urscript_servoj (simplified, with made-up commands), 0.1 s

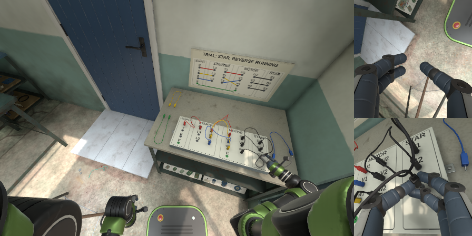R joints 68 0 87 77 -101 36, 425 -511 865, 81 -2 -58, -29 -89 -36, 0, tips 0 -5 141, 12 14 148, -12 -2 140. L joints -3 -48 130 4 -95 13, 192 220 806, 43 7 -90, -89 -16 -44, 21, tips 0 20 145, 12 -19 147, -12 -19 147. Torso joints 663. Base. Head 0 53. Camera 105 -1 1661, 61 0 -80, 0 -100 0
right: servoj([1.1796, -0.0041, 1.5103, 1.3390, -1.7589, 0.6223])
right: rq_move(255)
right: set_thumb([0.000, -0.005, 0.141])
right: set_index([0.012, 0.014, 0.148])
right: set_middle([-0.012, -0.002, 0.140])
left: servoj([-0.0529, -0.8408, 2.2604, 0.0623, -1.6575, 0.2214])
left: rq_move(212)
left: set_thumb([0.000, 0.020, 0.145])
left: set_index([0.012, -0.019, 0.147])
left: set_middle([-0.012, -0.019, 0.147])
set_torso([0.663])
set_base([0.000, 0.000, 0.0000])
set_head([-0.0003, 0.9205])

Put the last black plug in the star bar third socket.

right: servoj([1.1569, -0.0394, 1.5703, 1.2738, -1.7174, 0.5661])
right: set_thumb([0.000, 0.018, 0.125])
right: set_index([0.012, -0.017, 0.132])
right: set_middle([-0.012, -0.012, 0.135])
left: servoj([-0.0516, -0.8408, 2.2603, 0.0621, -1.6575, 0.2201])
left: set_middle([-0.012, -0.020, 0.147])
set_base([0.000, 0.000, 0.0001])
